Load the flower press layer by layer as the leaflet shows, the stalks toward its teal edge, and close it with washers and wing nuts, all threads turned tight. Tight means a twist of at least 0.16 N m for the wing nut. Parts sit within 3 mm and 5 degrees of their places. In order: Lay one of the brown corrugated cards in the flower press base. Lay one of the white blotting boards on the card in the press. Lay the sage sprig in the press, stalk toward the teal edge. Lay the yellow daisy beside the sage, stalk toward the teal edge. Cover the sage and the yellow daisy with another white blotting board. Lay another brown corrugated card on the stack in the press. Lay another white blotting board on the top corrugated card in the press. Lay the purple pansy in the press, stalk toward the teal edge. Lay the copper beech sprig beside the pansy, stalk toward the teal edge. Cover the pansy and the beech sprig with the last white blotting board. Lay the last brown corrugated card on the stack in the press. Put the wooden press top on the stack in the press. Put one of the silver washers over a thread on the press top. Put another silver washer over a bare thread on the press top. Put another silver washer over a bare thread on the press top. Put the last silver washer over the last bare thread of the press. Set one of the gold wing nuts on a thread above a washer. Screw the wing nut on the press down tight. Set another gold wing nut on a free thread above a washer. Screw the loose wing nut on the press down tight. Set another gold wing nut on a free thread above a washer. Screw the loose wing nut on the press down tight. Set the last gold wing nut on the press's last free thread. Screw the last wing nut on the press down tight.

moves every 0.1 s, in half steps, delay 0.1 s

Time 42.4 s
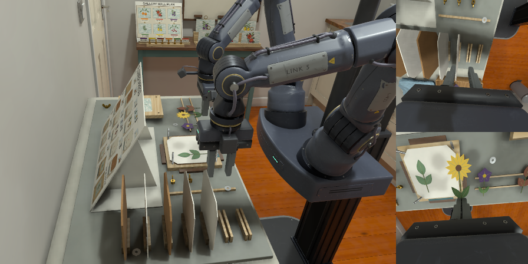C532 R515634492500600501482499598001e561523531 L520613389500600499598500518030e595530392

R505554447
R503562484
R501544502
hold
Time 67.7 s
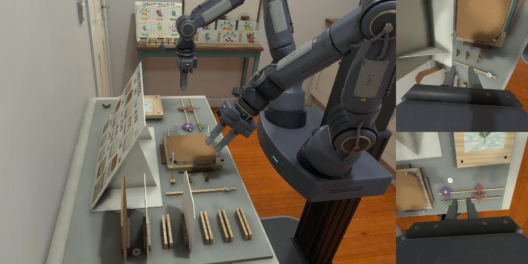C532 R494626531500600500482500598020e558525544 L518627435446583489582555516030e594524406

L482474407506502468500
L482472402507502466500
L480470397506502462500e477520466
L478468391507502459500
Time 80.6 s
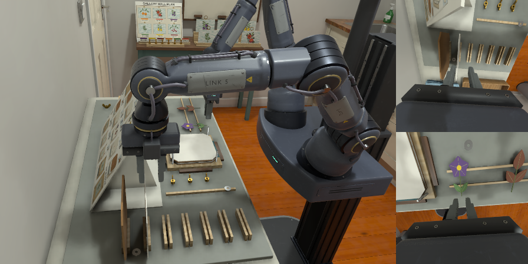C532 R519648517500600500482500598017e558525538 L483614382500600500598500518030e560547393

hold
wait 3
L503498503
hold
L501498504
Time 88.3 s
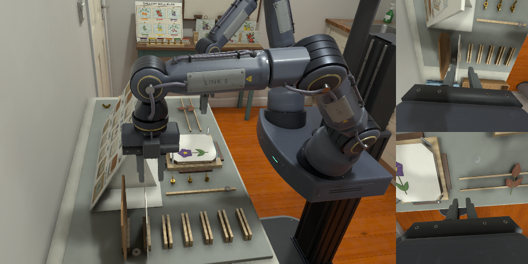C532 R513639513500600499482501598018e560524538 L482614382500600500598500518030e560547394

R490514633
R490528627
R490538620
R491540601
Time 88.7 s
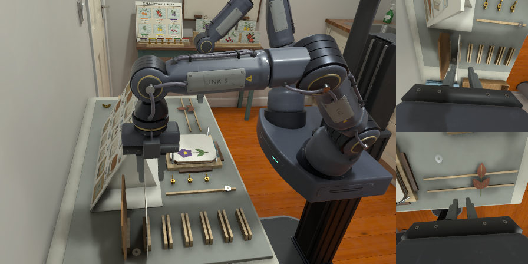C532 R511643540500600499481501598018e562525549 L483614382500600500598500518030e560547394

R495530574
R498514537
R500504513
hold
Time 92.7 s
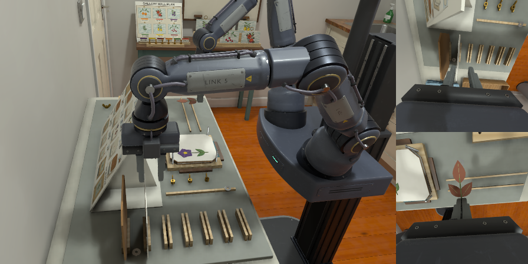C532 R511634518500600500482500598001e564523545 L482614382500600500598500518030e560547394

R507514383
R508530385
R505542394
R505542413
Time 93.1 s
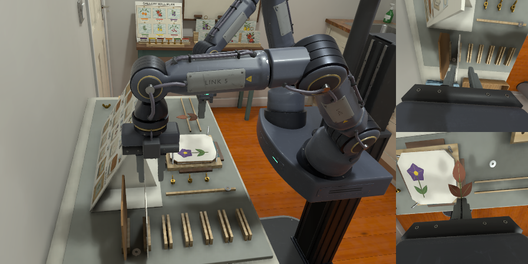C532 R512638493500600501482499598001e557525530 L482614382500600500598500518030e560547394

R504532441
R503516473
hold
hold
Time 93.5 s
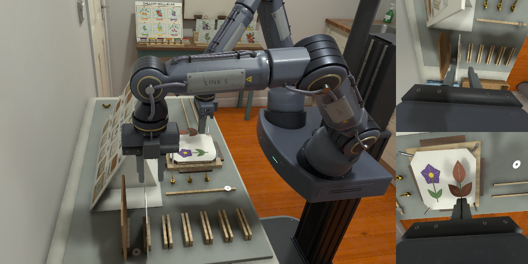C532 R512644482500600500482500598001e552528518 L482614382500600500598500518030e560547394

hold
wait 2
R501498504
hold
hold
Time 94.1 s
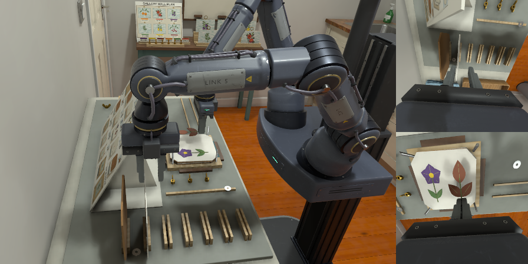C532 R512644482500600500482500598001e552528519 L482614382500600500598500518030e560547394

hold
R501506502
R501514502
R501524502
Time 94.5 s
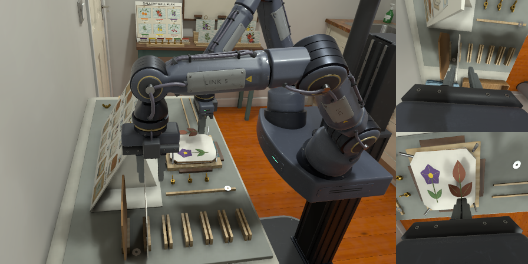C532 R512645482500600500482500598001e552528519 L482614382500600500598500518030e560547394

R501528502
R503526501
R503522503
R503514503
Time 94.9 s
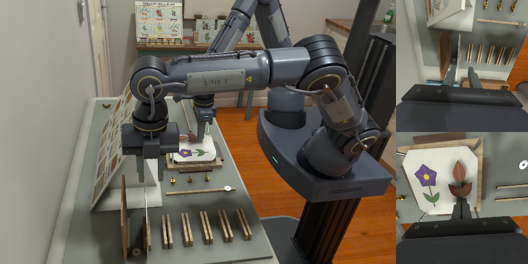C532 R512650482500600500481500598001e549531516 L482614382500600500598500518030e560547394

R501508502500500500513
hold
hold
hold
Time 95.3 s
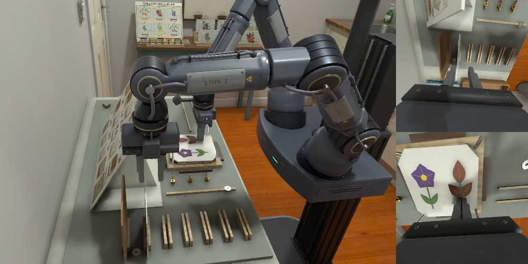C532 R512652483500600500481500598002e548532515 L482614382500600500598500518030e560547394

hold
hold
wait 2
R501478504 L498504501
R499458509500500500506 L494514500
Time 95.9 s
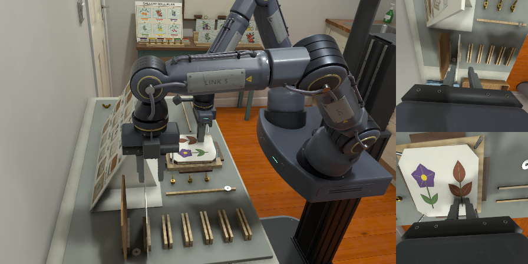C532 R512652483500600500481500598014e548532515 L482614382500600500598500518030e560547394

R487448536 L487524500
R475446568 L483534500
R468452594 L487534500
R462456607 L494534500
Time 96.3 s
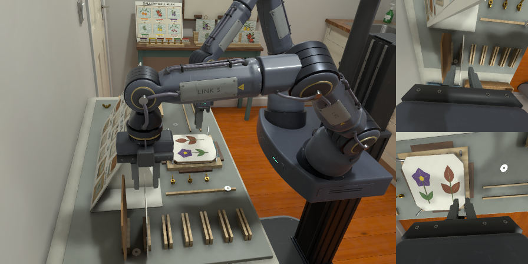C532 R508641492500600500481500598020e552528524 L479620382500600500598500518030e557550393

R460458610 L500524500
R460458608 L503518501500500500470
R460458610 L503508501
R463460604
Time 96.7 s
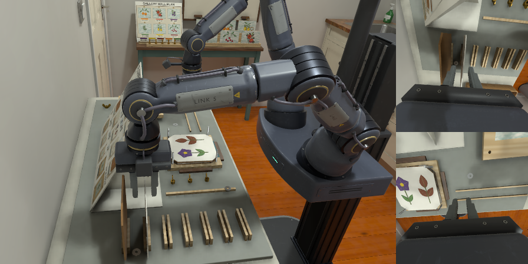C532 R500632515500600500481500598020e556525538 L479625382500600500598500518030e556553393

R470466587
R479476561
R492488531
hold
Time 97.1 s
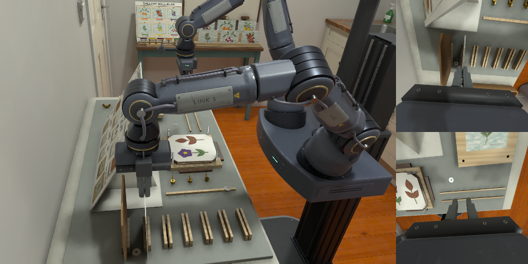C532 R494626531500600500482500598020e558525545 L479625382500600500598500518001e555553393

hold
hold
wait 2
R501500497
hold
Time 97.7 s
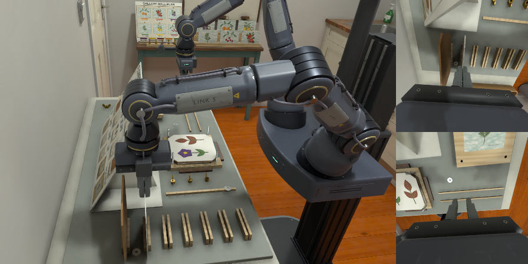C532 R494626531500600500482500598020e558525545 L479625382500600500598500518001e555553393

hold
hold
L502478499
L504458501
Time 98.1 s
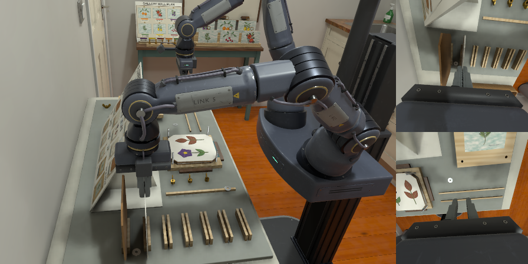C532 R494626531500600500481500598020e558526545 L479625382500600500598499518001e555553393

L516438503
L531434510
L551446524499500503500
L560466544499500503500
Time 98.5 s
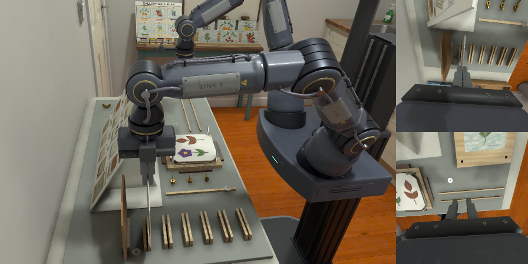C532 R494626531500600500481500598020e558526545 L482614382500600500598500518001e559548394

L541480573499500504500
L509486597499500509500
L489488612498500511500
L487488617498500511500
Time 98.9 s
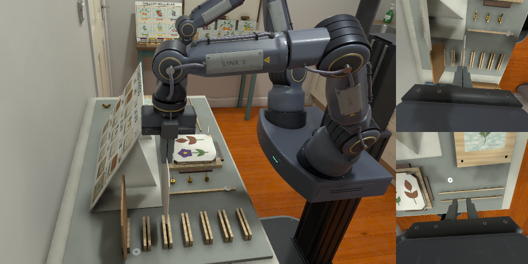C532 R494626531500600500482500598020e558526545 L489609396496600499598504518001e569538397

L493492611498500513500
L502496606497500516500
L517500600497500520500e523478522
L530504602496500525500
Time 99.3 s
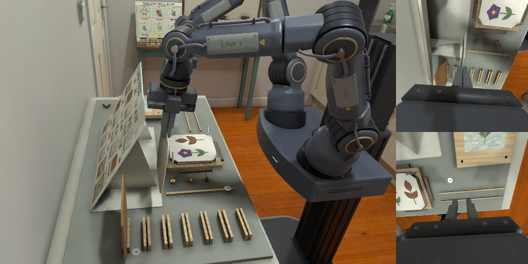C532 R494626531500600500482500598020e558526545 L487607420486599497597514518001e570534405

L544508595496500529500
L554512591495500534500
L561514587495500534500
L564514590494500536500
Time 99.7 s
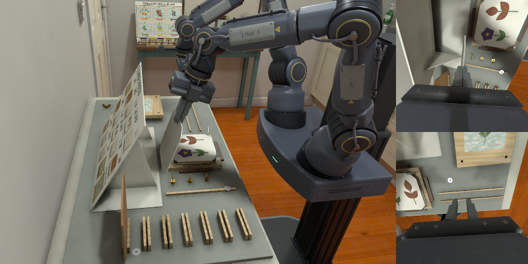C532 R494626531501600500481500598020e558526545 L495609440466594493592535517001e580527410

L561514589494500536500
L561514587495500534500
L559516581495500534500
L555518578495500534500
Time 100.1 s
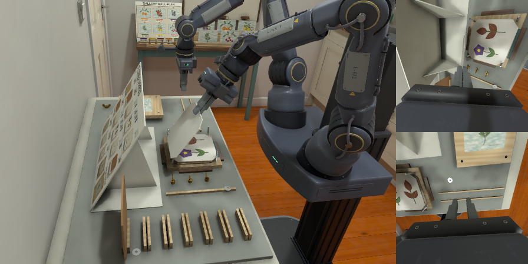C532 R494626531500600500482500598020e558526545 L507613459443581489580558515001e587522418

L547526566494500532500
L533534546496498529500
L520542527497498527500
L509548514498500524500
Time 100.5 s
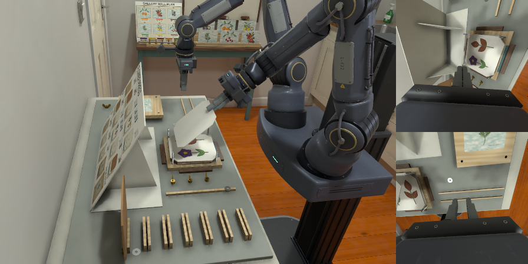C532 R494626531500600500482500598020e558526545 L517618472426566486565575511001e584522433

L504554505497500522500
L503552501497500520500
L502544499498500518500
L500532500498500513500
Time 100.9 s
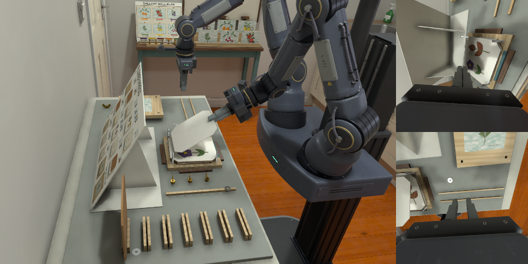C532 R494626531500600500481500598020e558526545 L518629474416552484551585509001e574528450

L501518497498500507500
hold
hold
hold
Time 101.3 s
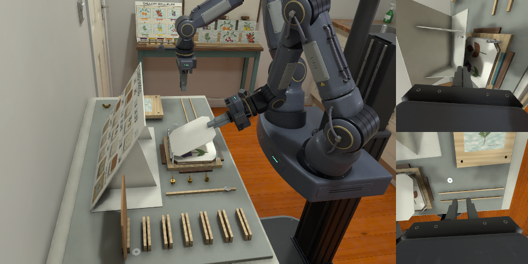C532 R494626531500600500481500598020e558526545 L517634475413547484546588508001e570533458

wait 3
L503498497
L502500495
hold
hold
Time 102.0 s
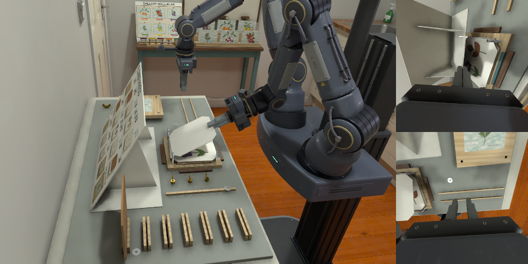C532 R494626531500600500481500598020e558526545 L518634474413547484546588508001e570533457

L502498499
hold
L500502500
L500506500
L500508500
L500508500501500502513
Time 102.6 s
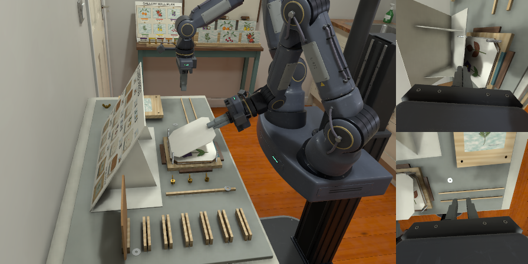C532 R494626531500600500481500598020e558526545 L517634474413547484546588508001e569533458

hold
hold
hold
L504500499
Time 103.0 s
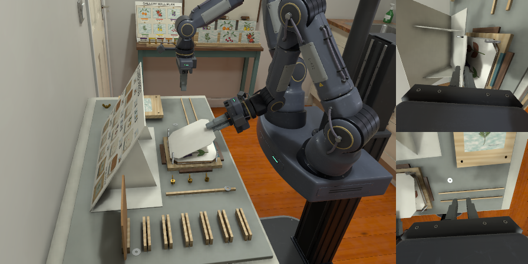C532 R494626531500600500481500598020e558526545 L517636474413546484546589508014e568534459

L506510500
L511522500
L513532502
L513538502
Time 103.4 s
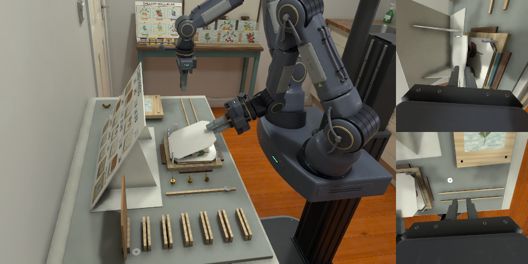C532 R494626531500600500481500598020e558526545 L518638475413546484546589508014e567536461

L509538501
L504532499
L501522497
L501516497
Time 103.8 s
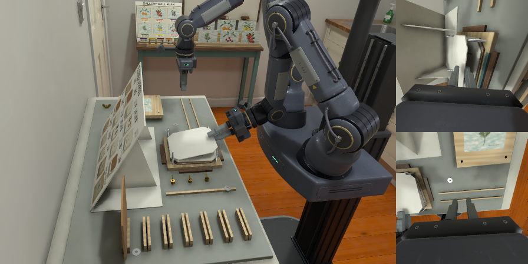C532 R494626531500600500481500598020e558526545 L519646475413546484545589508014e563543468

L506508500
L513502502
L522498503
L527498503
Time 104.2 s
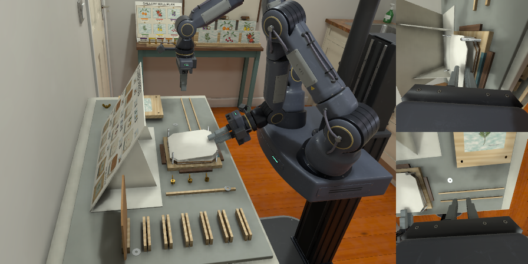C532 R494626531500600500481500598020e558526545 L520648475413546484546589508014e561545470

L524498502
L517498500
L511498500
hold
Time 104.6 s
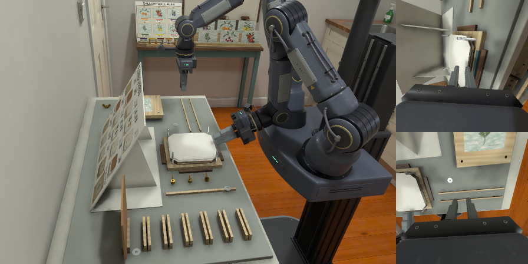C532 R494626531500600500482500598020e558526545 L524648476413546484546589508014e563545472

hold
hold
L504488499
L508476499
L513458500499500498500
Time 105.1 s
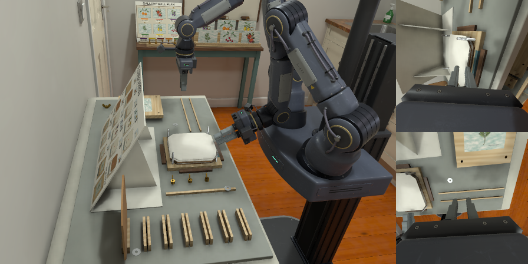C532 R494626531500600500481500598020e558526545 L525647476413546484546589508014e564544472

L515450499502500493486
L513462500505500479500
L508484497506498462500
L503510497508498446500
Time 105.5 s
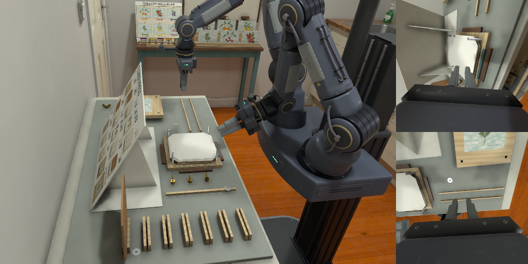C532 R494626531500600500481500598020e558526545 L527639476416552484552585509014e570534461

L501524497511500437500
L502530499514500431500
L502528499515500429500
L502526499516502431500e444534409
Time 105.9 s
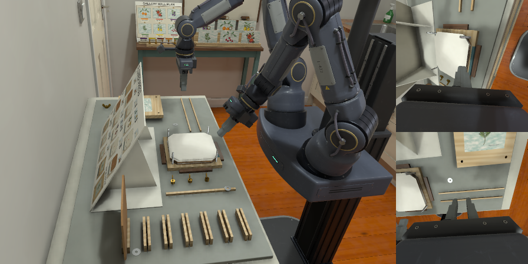C532 R494626531500600500481500598020e558526545 L528643476447584488582554516000e569529439

L504524501514502431500e430552417
L506520500510502445500
L508512499509502461500
L506506500505500479500
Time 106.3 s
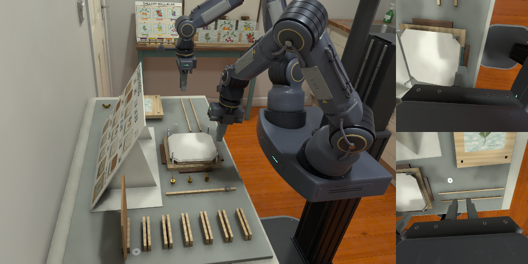C532 R493627531500600500482500598020e558526545 L527648476490600498598510519000e557538423

L504502499501500491500
hold
hold
L502506499
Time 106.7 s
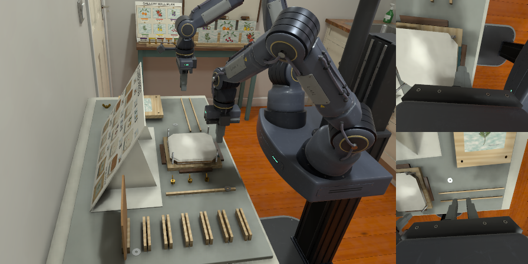C532 R494626531500600500481500598020e558526545 L528649476500600500598500518000e554541421

L503514501
L503520501
L502522499
L499514496
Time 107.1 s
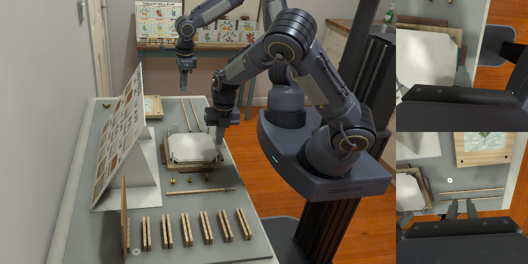C532 R494626531500600500481500598020e558526545 L528651476500600500598500518000e553542422

L495504498
L495500498
L497500499
hold
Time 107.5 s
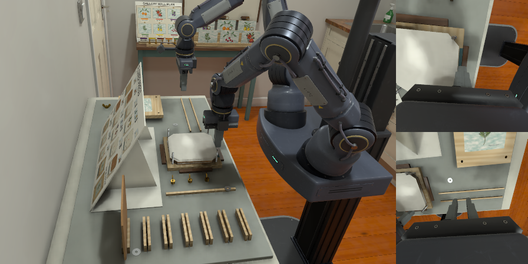C532 R494626531500600500481500598020e558526545 L527653476500600500598500518000e552543422

hold
L502498499
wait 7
L499500498
L497500497
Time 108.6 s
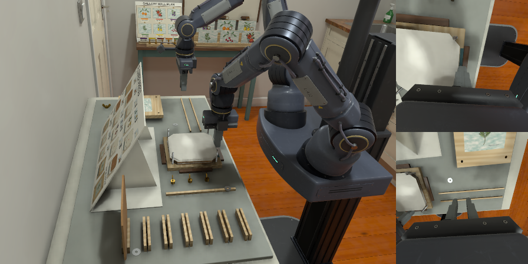C532 R494626531500600500481500598020e558526545 L527653476500600500598500518000e551543422

hold
L500498500
hold
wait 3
L506480498
